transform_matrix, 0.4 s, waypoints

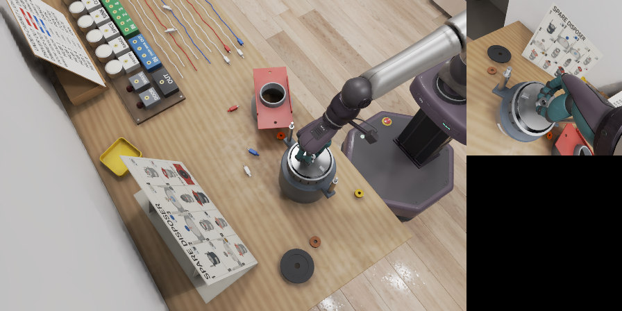R 636 -26 194, 0 1 -100, 100 0 0, 15, tips 16 31 124, 25 60 126, 5 62 125, -10 43 56, -22 42 51. Base. Camera 1023 260 1207, -18 -37 -91, -85 53 -5
matrix: -0.004 1.000 -0.001 0.636 1.000 0.004 0.006 -0.026 0.006 -0.001 -1.000 0.194; gripper: 0.015; thumb: 0.016 0.031 0.124; index: 0.025 0.060 0.126; middle: 0.005 0.062 0.125; ring: -0.010 0.043 0.056; little: -0.022 0.042 0.051
base: 0.000 0.000 0.000

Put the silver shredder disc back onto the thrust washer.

matrix: -0.005 1.000 -0.002 0.635 1.000 0.005 0.006 -0.026 0.006 -0.002 -1.000 0.183; gripper: 0.001; thumb: 0.019 0.062 0.111; index: 0.021 0.043 0.119; middle: 0.006 0.049 0.119
base: 0.000 0.000 0.001
